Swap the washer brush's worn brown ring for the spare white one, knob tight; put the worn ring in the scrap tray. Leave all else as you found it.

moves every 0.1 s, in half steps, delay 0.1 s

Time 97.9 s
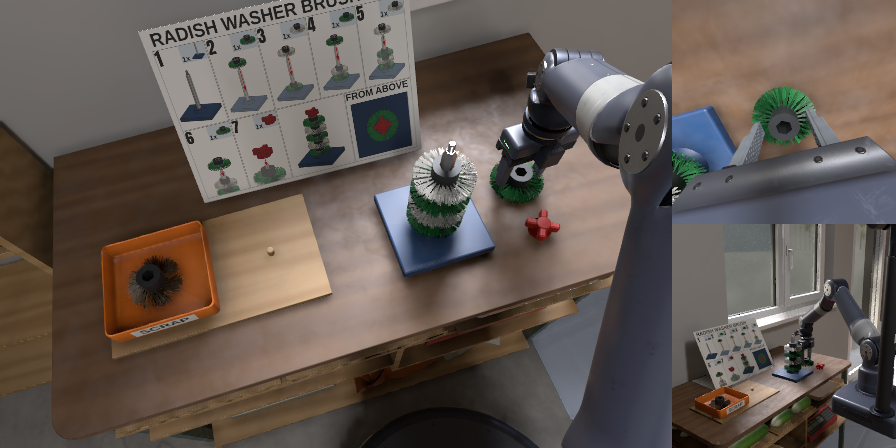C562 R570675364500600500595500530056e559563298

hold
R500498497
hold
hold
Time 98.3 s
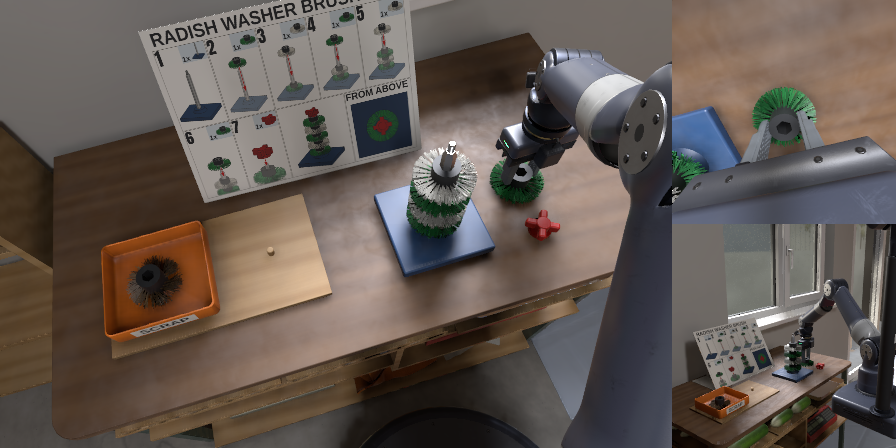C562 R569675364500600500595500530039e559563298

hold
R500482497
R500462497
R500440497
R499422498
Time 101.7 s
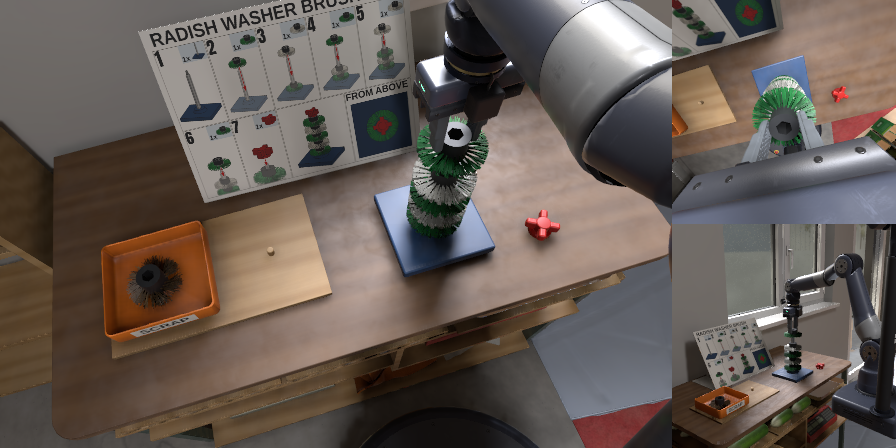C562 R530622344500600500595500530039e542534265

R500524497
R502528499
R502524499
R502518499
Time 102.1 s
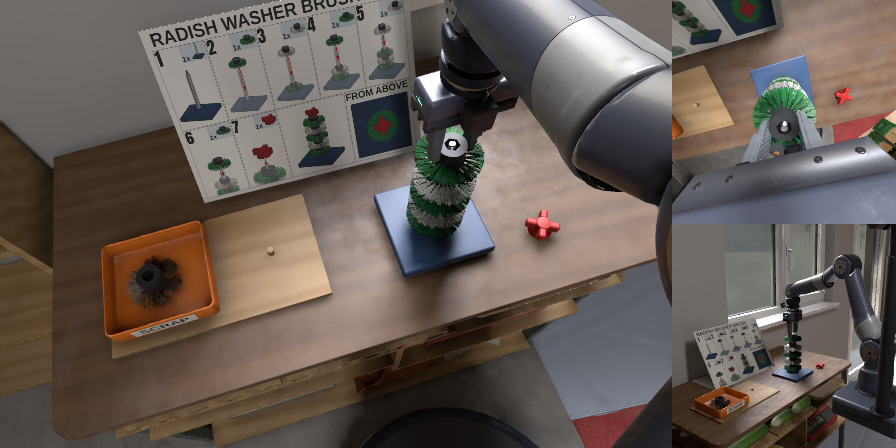C562 R530628344500600500595500530039e541535267

R502510499
R502506499500500500531
hold
hold
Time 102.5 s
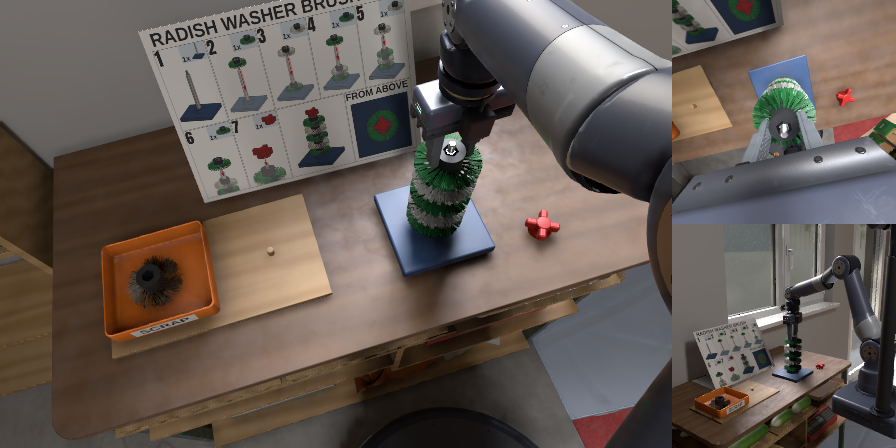C562 R530630344500600500595500530044e541535268

hold
hold
hold
hold
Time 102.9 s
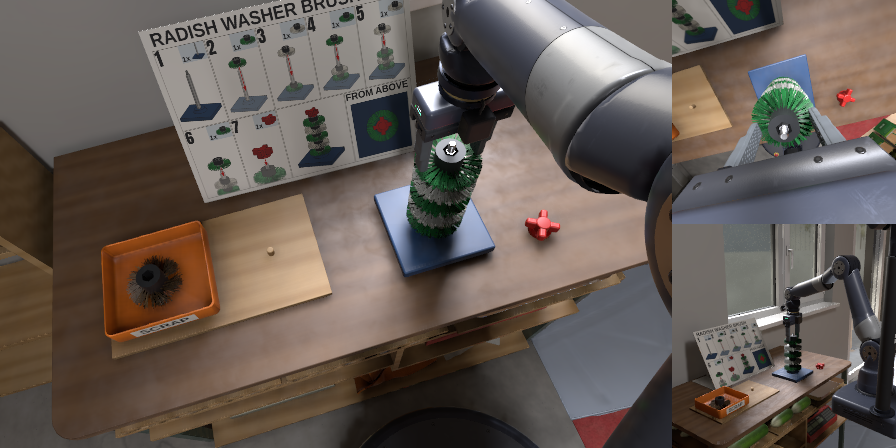C562 R530630344500600500595500530070e541535268

hold
R502480499
R502462499
R503450498
R508452497500498500500
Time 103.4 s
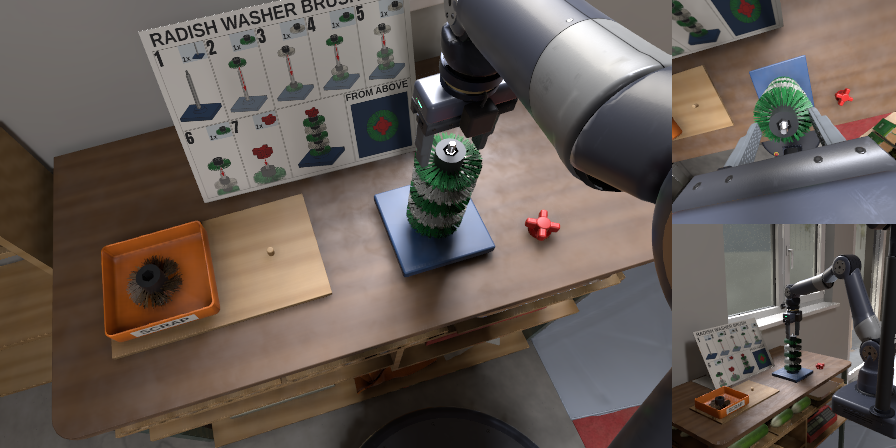C562 R530625344500600500595500530070e542534265

R525458497500492500500
R548472495500486500500
R573488491500480500500
R592502490499472498500
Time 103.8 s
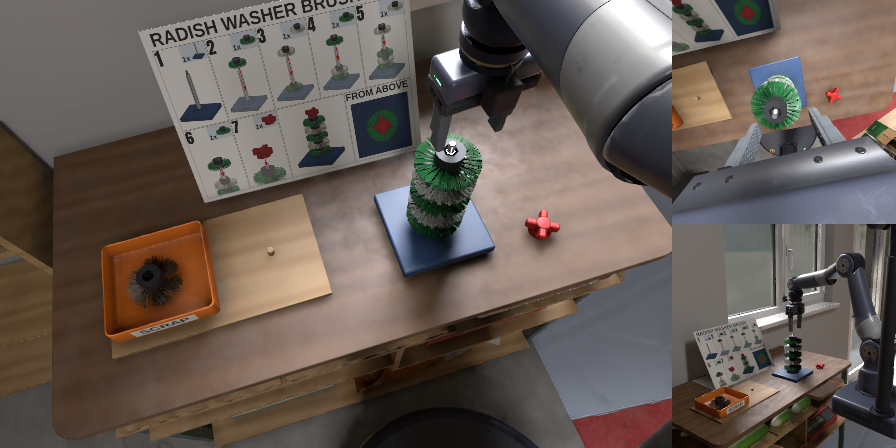C562 R537617344500600500593500538070e545533262

R597514491499468498500
R597528491500466500500
R586540492500464500500
R576552492499462498500
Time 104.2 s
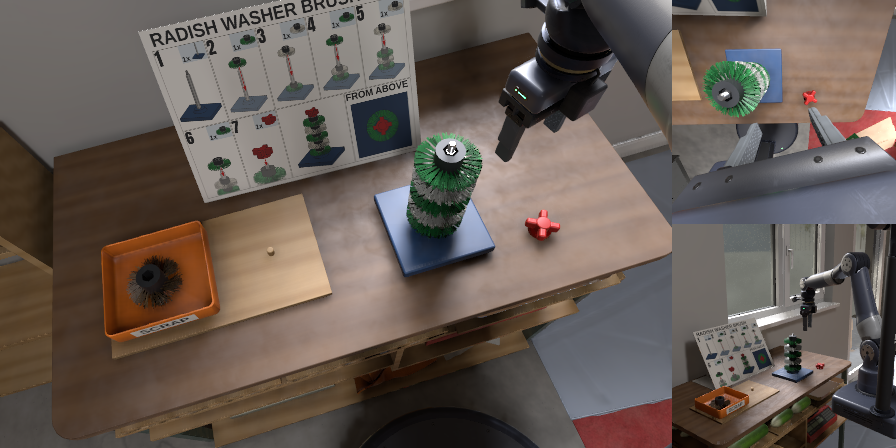C562 R558622342499600500581501559070e552533263

R562564494500464497500
R552572494502464499500
R542582497500464500500
R534592495500464500500
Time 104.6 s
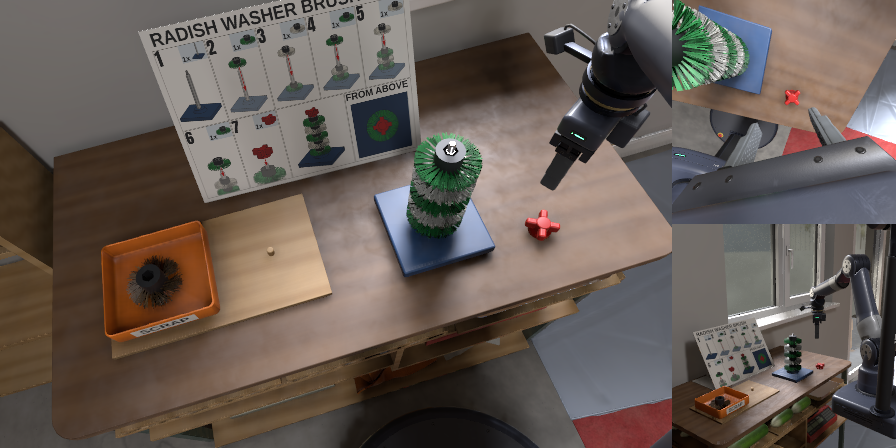C562 R571636341500600500561500579070e557537269

R523598498502464499500
R516598498502466499500
R509582499500474500500
R504568499500480500500
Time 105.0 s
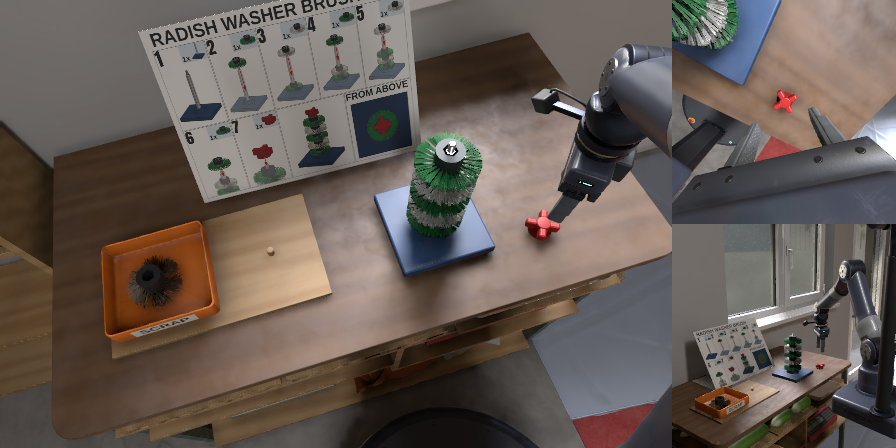C562 R575657340500600500539500592070e561543279

R502544499502486499500
R499526498502492499500
R499512498500496500500
R499506498
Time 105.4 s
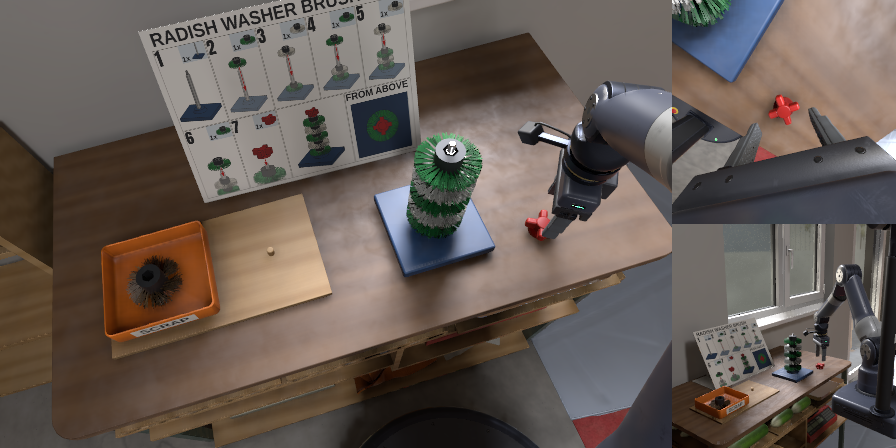C562 R576666340500600500531500595070e562547283

hold
hold
R502500499
hold
R500502500
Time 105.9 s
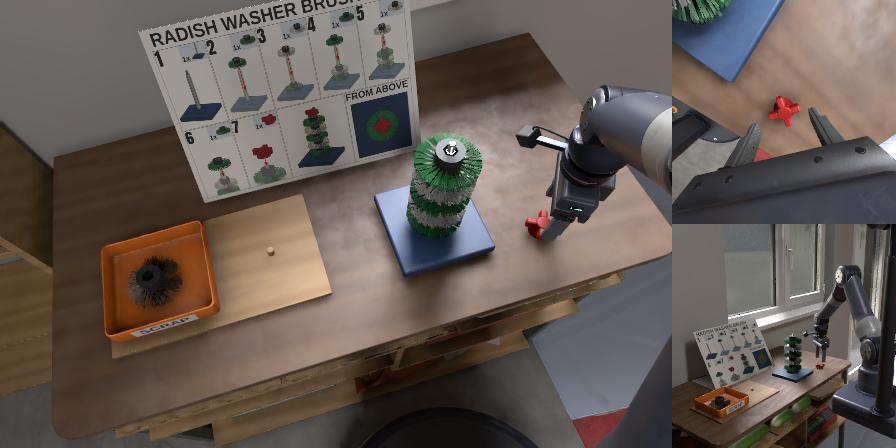C562 R576667340500600500530500595070e562547283

R500514500500498500500
R499528498
R499538498500496500500
R500540500
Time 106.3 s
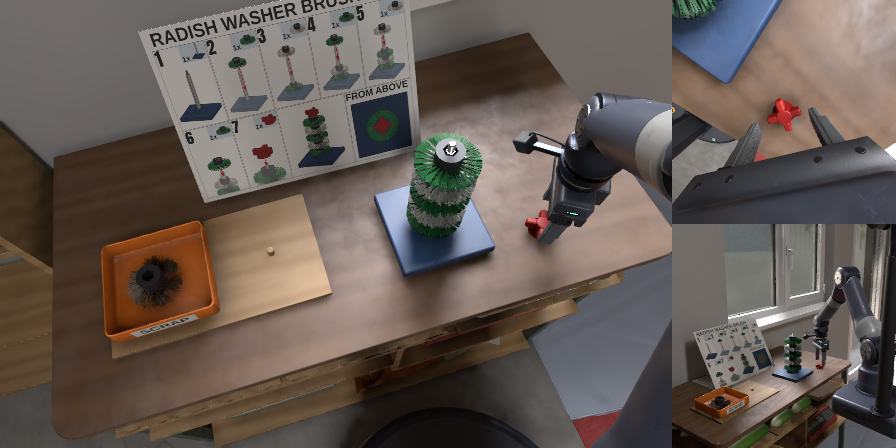C562 R576672340500600500529500596070e562550286

R500532500500496500500
R500520500
R500510497
R500504497
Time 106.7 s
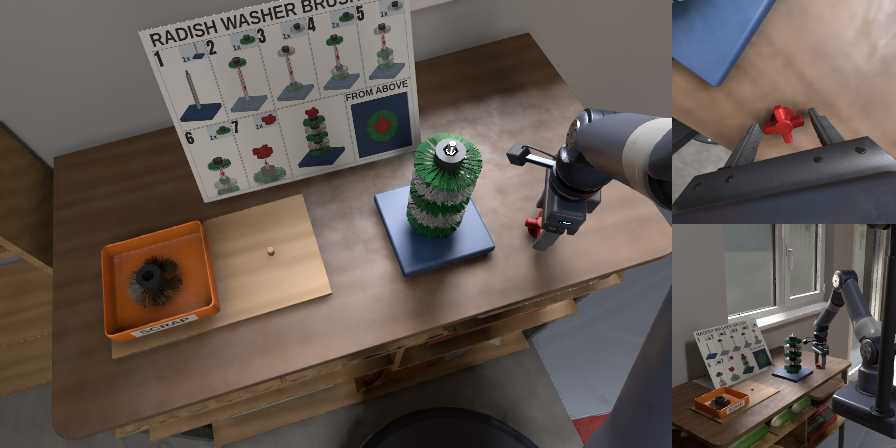C562 R576678341500600500527500596070e563552289

hold
R500500500
R500500500502500499470
hold
R499498498500500500500
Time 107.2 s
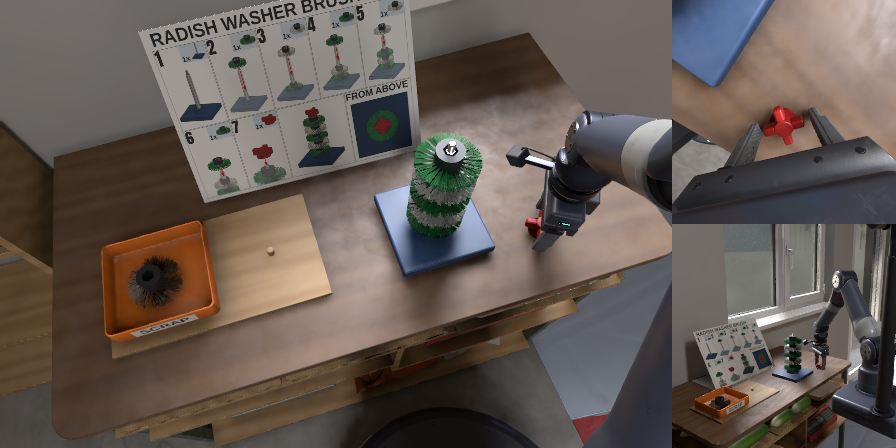C562 R576678341500600500527500596064e563553289

hold
R502498499
hold
hold
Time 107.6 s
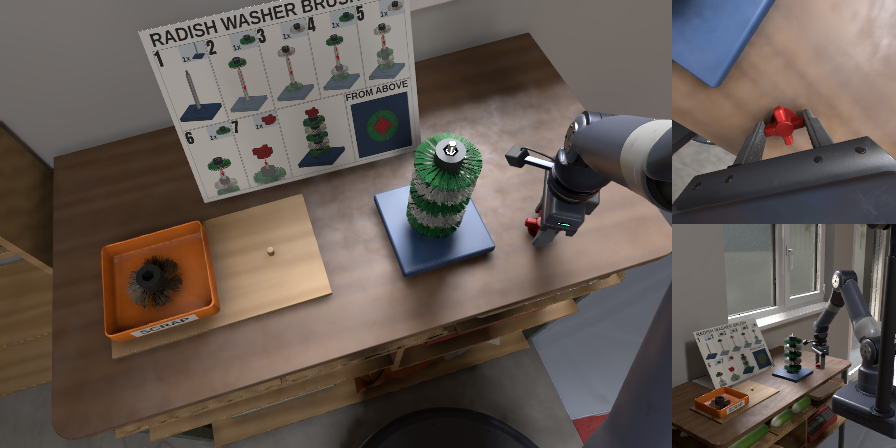C562 R576678341500600500527500596053e563553289

hold
R499482498
R499460498500498500500
R499436498500494500500
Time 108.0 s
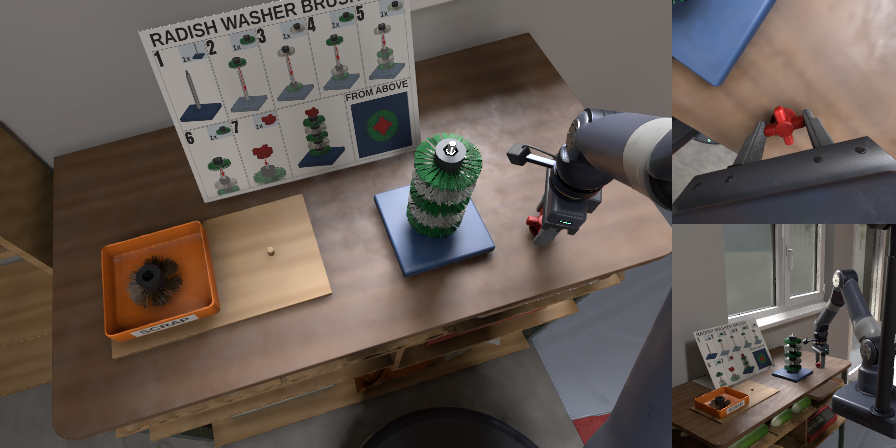C562 R576674341500600500527500596053e563550287

R499416498500492500500
R496402498500492500500
R493396498500490500500
R486396498498490501500
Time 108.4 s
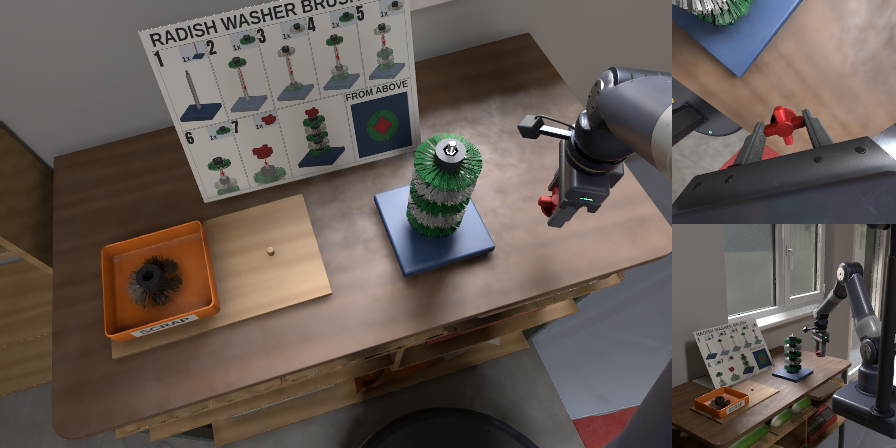C562 R575654341500600500520500598053e560541276

R478396501498490501500
R468400501500488500500
R458406501500488500500
R444412501500488500500
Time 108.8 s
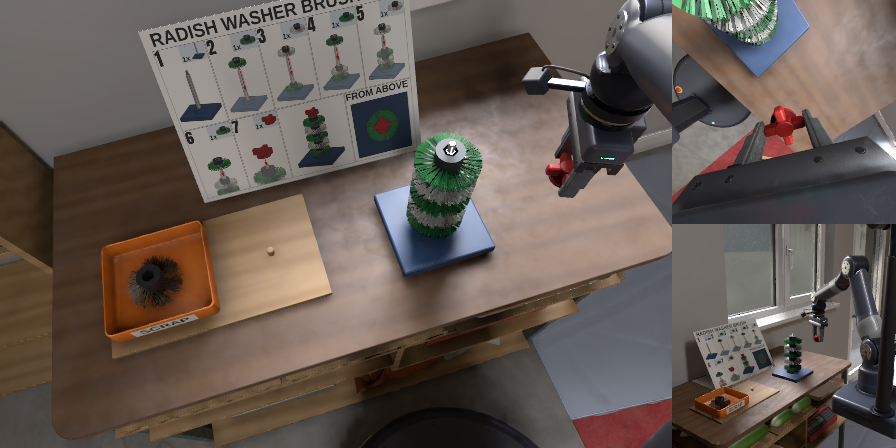C562 R569635341500600500513500599053e556536268

R434422504500486500500
R420436506500486500500
R410452506498488501500
R406468507500490503500
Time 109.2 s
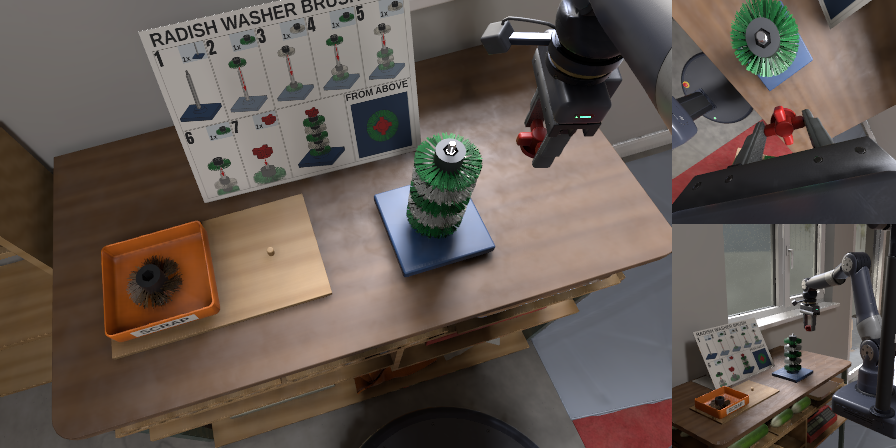C562 R551618342501600500502500600053e548532262

R406480507501490502500
R418494506500490500500
R435504506500492500500
R460510502
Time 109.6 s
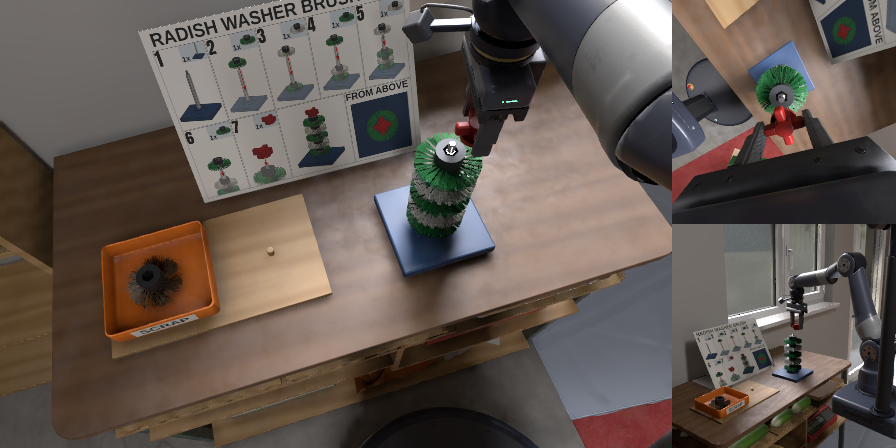C562 R533617344501600500495500600053e543533263

R480512500501498502500
R494510499
R499506498
hold
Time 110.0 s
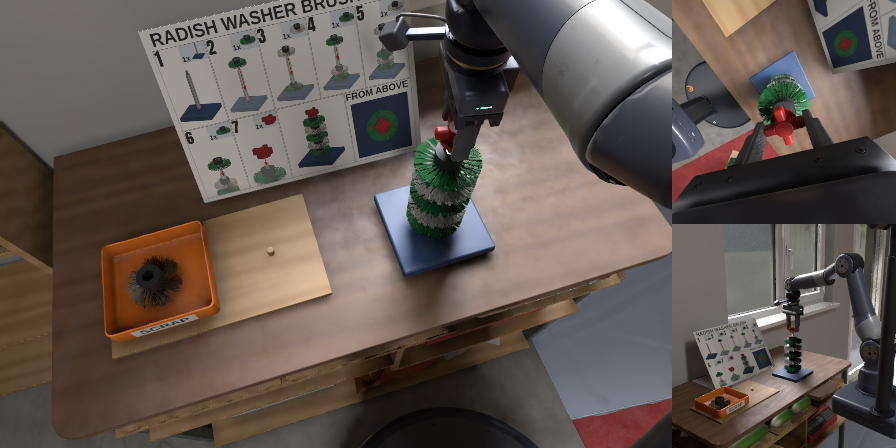C562 R530619344500600500494500600053e542533264

R502500499
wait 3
R500500497
R500502497
R500504500
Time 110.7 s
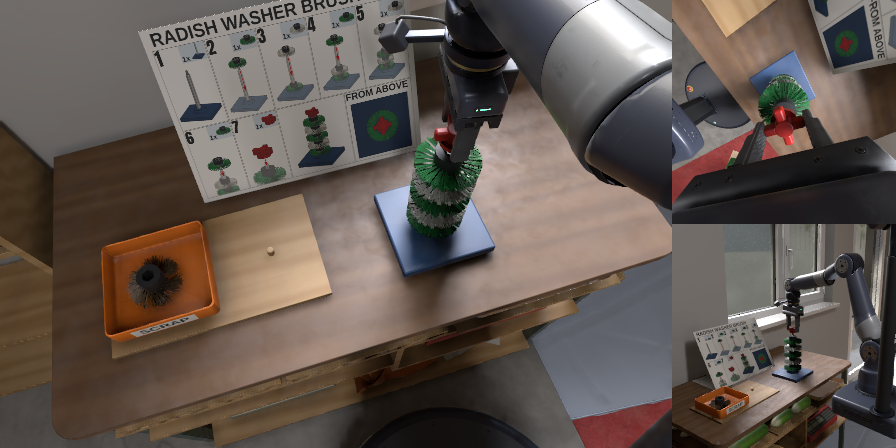C562 R530619344500600500494500600053e542533264

R500506500
R502508499
R502508499
R502506499
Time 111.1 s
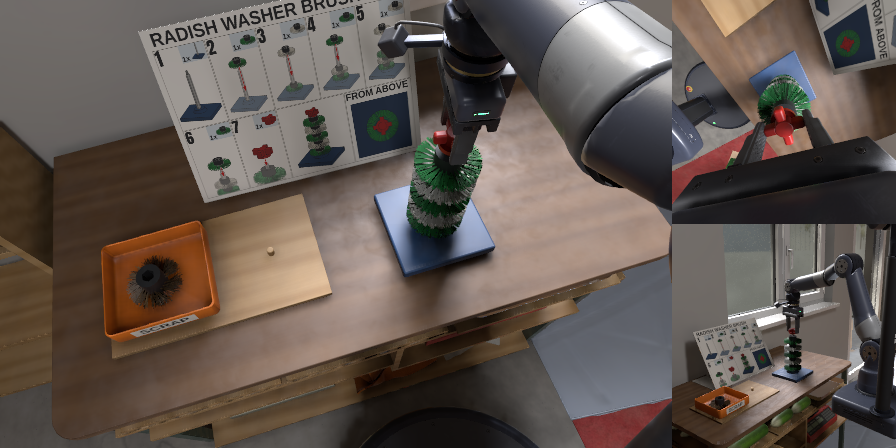C562 R530621344500600500494500600053e542534264

R502506499
R502508499
R502508499
hold
